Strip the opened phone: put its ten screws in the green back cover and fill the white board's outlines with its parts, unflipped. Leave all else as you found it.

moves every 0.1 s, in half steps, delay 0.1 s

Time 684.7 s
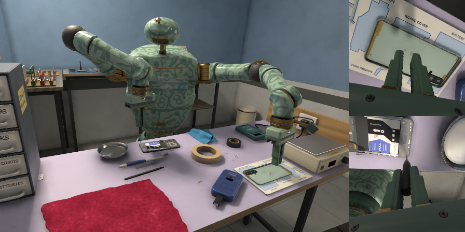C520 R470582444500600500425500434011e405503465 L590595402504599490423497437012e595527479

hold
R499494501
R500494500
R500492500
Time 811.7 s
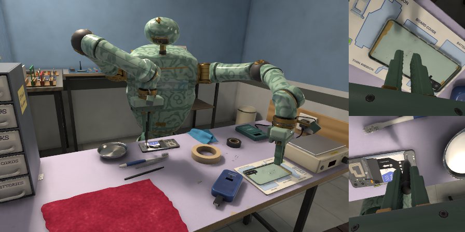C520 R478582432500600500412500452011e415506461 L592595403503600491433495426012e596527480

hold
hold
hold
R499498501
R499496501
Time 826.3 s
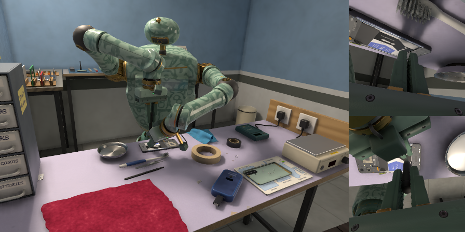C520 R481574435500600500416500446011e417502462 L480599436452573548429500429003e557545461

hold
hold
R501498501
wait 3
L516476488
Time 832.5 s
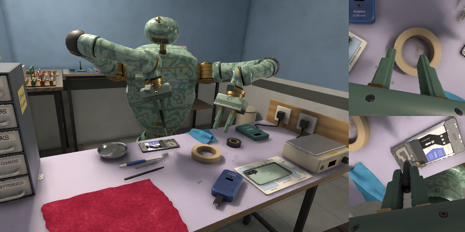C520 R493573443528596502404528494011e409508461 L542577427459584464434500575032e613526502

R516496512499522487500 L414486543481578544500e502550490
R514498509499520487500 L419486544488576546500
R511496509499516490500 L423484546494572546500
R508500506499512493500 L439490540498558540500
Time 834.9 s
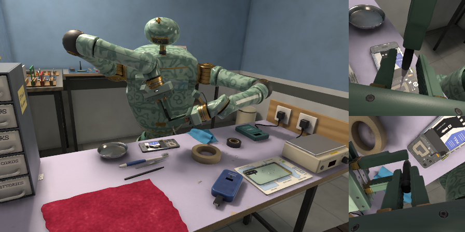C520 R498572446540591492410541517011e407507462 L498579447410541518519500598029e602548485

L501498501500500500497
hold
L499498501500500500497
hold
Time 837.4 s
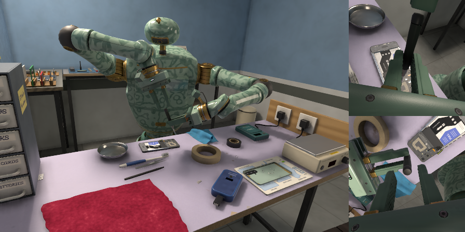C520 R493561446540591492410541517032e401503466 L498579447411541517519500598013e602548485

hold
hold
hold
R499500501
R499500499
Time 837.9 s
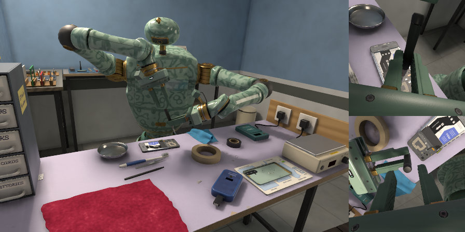C520 R493561446540591492410541517032e401503466 L498579447411541518519500598013e602548485

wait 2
R500500503
hold
R494500503501500501500
R470502511501496507500
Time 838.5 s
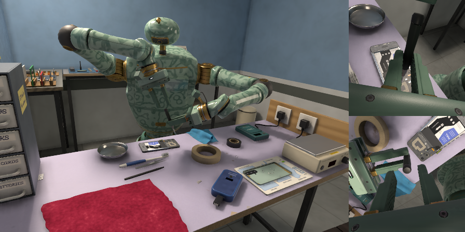C520 R493561446540591492410541517032e401503466 L498579447411541518519500598013e602548485

R441504521502490514500
R415504531503486521500
R398506536503484527500e453480537 L501498501500500497500
R392506539502484528500 L517500501497498481500
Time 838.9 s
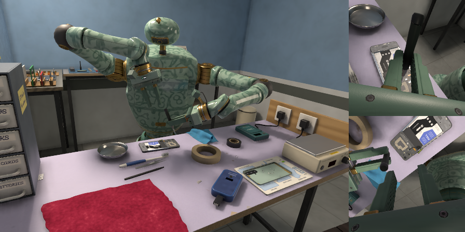C520 R481562450532595496406532512032e394502469 L498579447411541518519500598013e602548485

R392506539502484528500 L534500502492496461500
R392506539502482528500e446500539 L550500501491496443500
R396504535500482527500e449512533 L561498499492494432500
R417504527499488523500e459516524 L568496498489492426500
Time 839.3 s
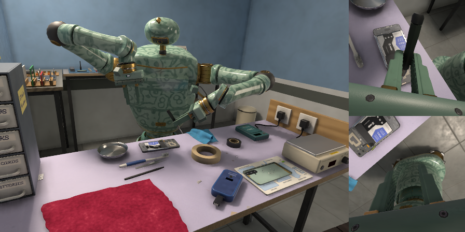C520 R458564459512599500401512500032e383500479 L505580447424564513517500599013e603536485

R442502520499492517500e474516513 L571496498489494426500
R470500511 L581494500492494429500
R490500504501498504500 L589494500493494436500
L596496499496496455500
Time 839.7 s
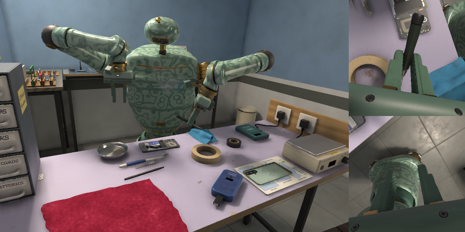C520 R445565463501600500400501493032e376503483 L521579446467594504512500599013e598514486

L600498500498498474500e520476536
L603502503499500484500e536498543
R501498501 L602502505501502489500e543518542
L600502503500502492500e548530543
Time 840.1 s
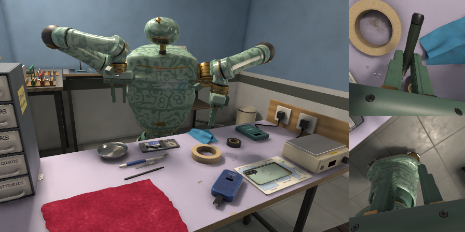C520 R445565463500600501400500492032e376503483 L543579445490599500510501599013e601509493

L600502503500500492500e543534542
L599504502499500490500e536530540
L592504503499500490500e531528537
L573502503500500492500e521522526
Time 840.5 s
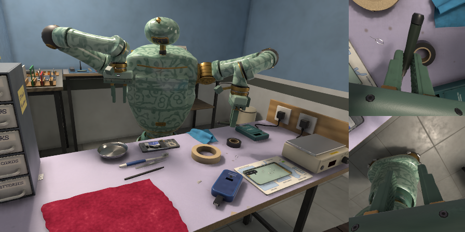C520 R445565464500600501400500492032e376503482 L564579445496600500511501599013e611515502

L551500502e513514518
L525500501e507510507
hold
hold
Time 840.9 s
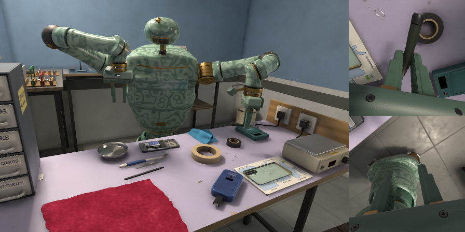C520 R445565463500600501400500492032e376503482 L576580445499600500511500599013e614519507

hold
hold
B501500498
B504499494
B507498490
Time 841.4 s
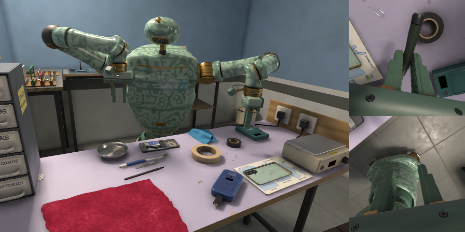C520 R445565464500600501400500493032e376503483 L576580445500600500511500599013e614519507

B510498486
B512498482
B514497479
B517496476
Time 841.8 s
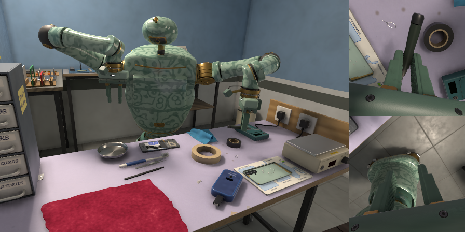C520 R440565461500600500400500497032e372503483 L570580437500600500515500599013e611519497

B519496473
L500500500 B520496471
B521496469
B521495468
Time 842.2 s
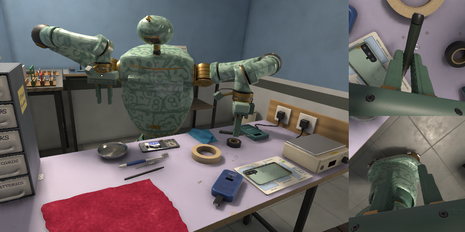C520 R430565457500600501400500505032e364503484 L558580422500600500523500597013e604519479

B522495468
B522495468
B522495468
B521496469
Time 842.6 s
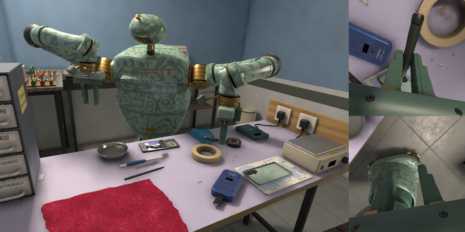C520 R418565453500600501401500514032e355503487 L541580406500600500532500595013e593519458

B520496470
B518496472
B517496475
B515497478
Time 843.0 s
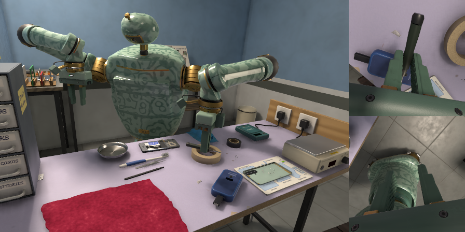C520 R406565450500600501403500523032e346503490 L525580393500600500541500591013e581519440

B512497482
B510498486
B508499490
B505499493
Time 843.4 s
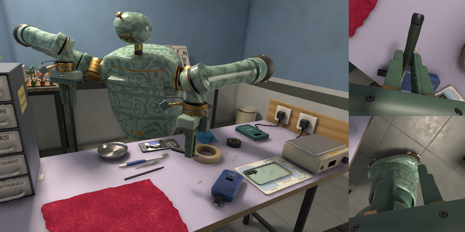C520 R399565449500600501404500529032e341503492 L514580385500600500546500589013e572519429

hold
hold
hold
hold
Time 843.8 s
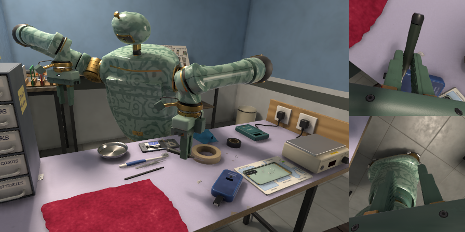C520 R397565449500600500405500530032e340503493 L511580383500600500547500588013e570519426

hold
hold
hold
L508516479500498500500
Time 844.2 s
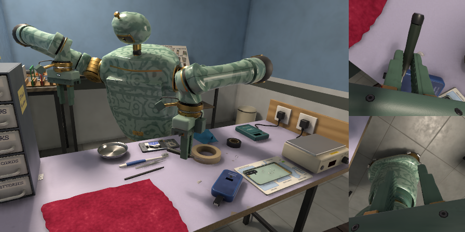C520 R397565449500600501405500530032e340503493 L512580383500600500547500588013e570519426

L515534454500494500500
L521548437500492500500
L524554432499492499500
L520548444499494499500
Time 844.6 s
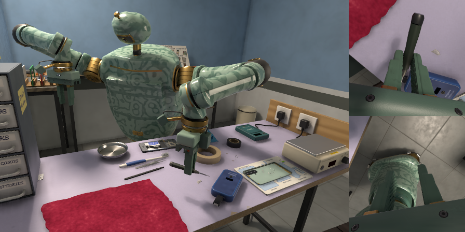C520 R397565449500600500405500530032e340503493 L515588373500600501543499590013e568522423

L514536462
L508518482497498500500
hold
hold
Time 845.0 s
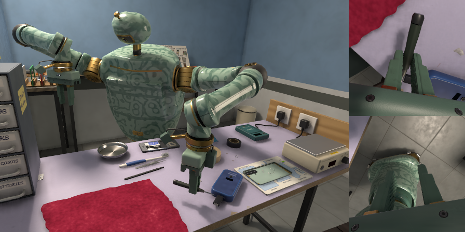C520 R397565449500600500405500530032e340503493 L517595366500600500541500591013e564525419

L499516501
L500534500
L500536500
L500528500
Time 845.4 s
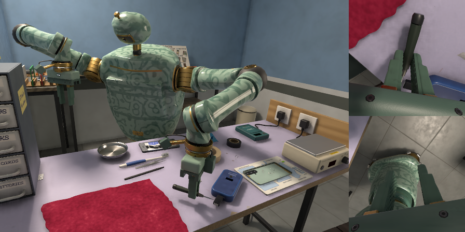C520 R397565449500600501405500530032e340503493 L517600366500600500541500591013e564527419

L499514501
hold
hold
hold
L501502501
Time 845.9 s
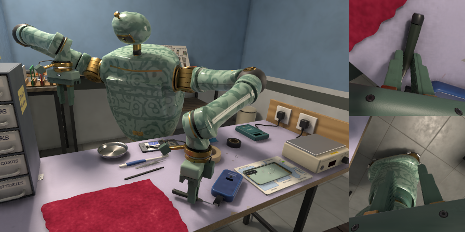C520 R397565449500600500405500530032e340503493 L517603366500600500541500591013e564528418

L501504501
L500506500
L500506500
L500508500
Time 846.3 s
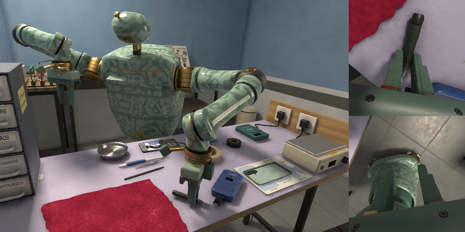C520 R397565449500600501405500530032e340503493 L517604366500600500541500591013e564529418

L501508501
L500506503
L499506501
L500498500
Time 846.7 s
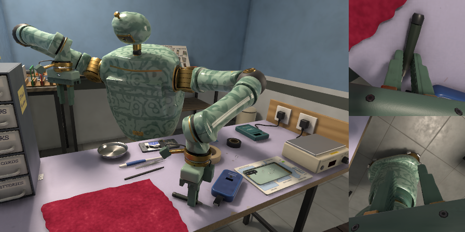C520 R397565449500600500405500530032e340503493 L517605365500600499541500591013e564530418

hold
hold
L500498503
hold
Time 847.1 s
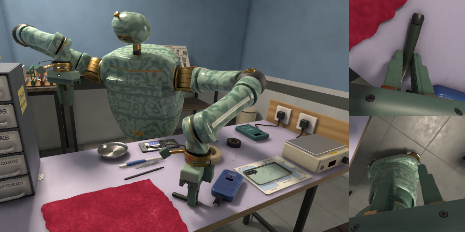C520 R397565449500600501405500530032e340503493 L517605365500600500541500591013e564530418

hold
L500498500500500500513
hold
hold
hold
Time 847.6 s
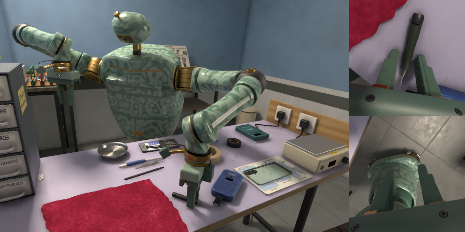C520 R397565449500600501405500530032e340503493 L517605365500600500541500591026e563530418

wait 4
L500480503
L500460503
L501446501
L501442501
